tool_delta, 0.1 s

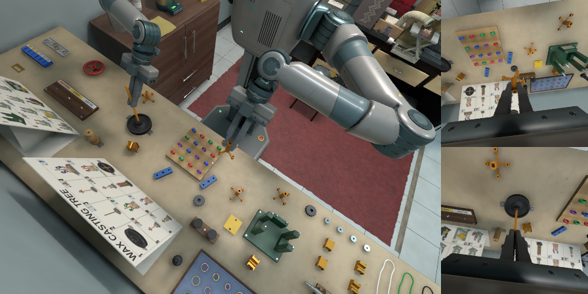R -254 692 533, -29 86 -41, 81 0 -58, 6. L 102 577 314, -29 87 -41, 82 0 -57, 15. Base. Camera 1696, 11 88 46, 99 -12 0

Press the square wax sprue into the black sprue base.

R504500506500500500494 L500500500500500500485 B500500500
